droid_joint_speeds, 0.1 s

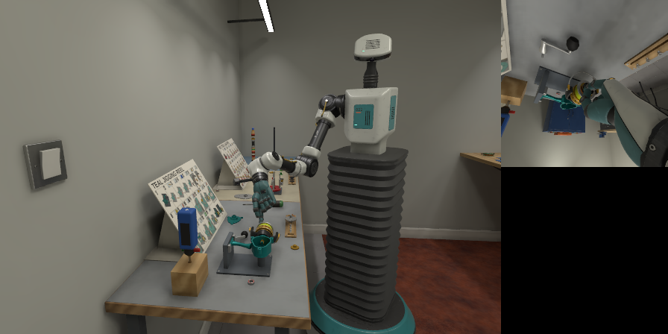R joints 29 7 83 46 -69 159, 678 -165 938, 87 50 0, -17 30 -94, 0, tips 32 78 95, 26 106 123, 5 40 64, -10 37 59, -22 37 55. Torso joints 390. Base. Camera 1449 421 1300, -76 -61 -21, -62 78 -2

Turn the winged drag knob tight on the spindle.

[-0.01, 0.01, -0.02, 0.02, 0.02, -0.03, 1.00, 0.000, 0.000, 0.000, 0.012, -0.004, -0.001, 0.000, 0.000, 0.000, 0.000, 0.000, 0.000, 0.000, 0.000, 0.000, 0.000, 0.000, 0.000, 0.00]
